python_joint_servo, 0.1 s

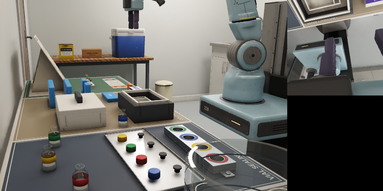R joints 17 9 -1 106 -21 77 -40, 450 -128 316, 0 0 -100, 0 -100 0, 52. Torso joints 503. Camera 778 872 308, -33 -91 -23, -94 34 1
arm.servo_j([0.295, 0.156, -0.025, 1.851, -0.372, 1.339, -0.700])
arm.gripper.move(0.052)
torso.move(0.503)

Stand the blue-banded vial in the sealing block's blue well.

arm.servo_j([0.235, 0.188, 0.005, 1.890, -0.347, 1.251, -0.577])
